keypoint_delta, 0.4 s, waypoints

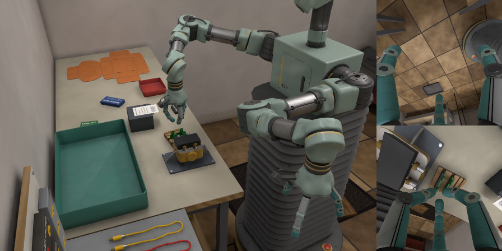R -74 763 1195, -1 100 2, -38 -2 93, 17, tips 0 -17 146, 14 8 146, -14 8 146. L 282 686 613, 0 100 0, -43 0 90, 142, tips 0 82 147, 71 -41 147, -71 -41 147. Base. Camera 903, -2 55 83, 100 4 0

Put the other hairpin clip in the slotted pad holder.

R577500366495501507497496517t500500500i500500500m500500500 L500500501 B500500500
